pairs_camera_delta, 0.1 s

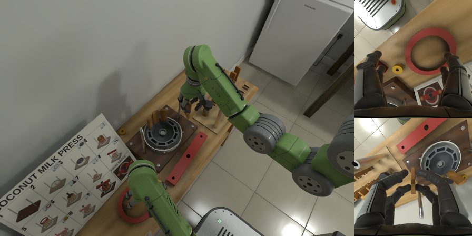R 57 -49 886, -4 53 84, -92 31 -23, 17, tips 19 -17 147, 18 17 146, -18 10 145, -18 -10 145. L -110 301 828, -5 54 84, -96 21 -19, 126, tips 18 74 147, 18 -74 146, -18 -74 147, -18 74 146. Base. Camera 928, 5 -54 -84

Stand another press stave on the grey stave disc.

R: position x=-49 y=+30 z=-11 rotation rx=-0.1 ry=+1.5 rz=+3.2 grip=+1 thumb thumb_x=+0 thumb_y=+0 thumb_z=+1 index index_x=+0 index_y=+0 index_z=-1 middle middle_x=+0 middle_y=-16 middle_z=-8 ring ring_x=+0 ring_y=+16 ring_z=-8 | L: position x=+0 y=+0 z=+0 thumb thumb_x=+0 thumb_y=+0 thumb_z=+0 index index_x=+0 index_y=+0 index_z=+0 middle middle_x=+0 middle_y=+0 middle_z=-1 ring ring_x=+0 ring_y=+0 ring_z=+0 | base forward=+0 left=+0 turn_left=+0.0
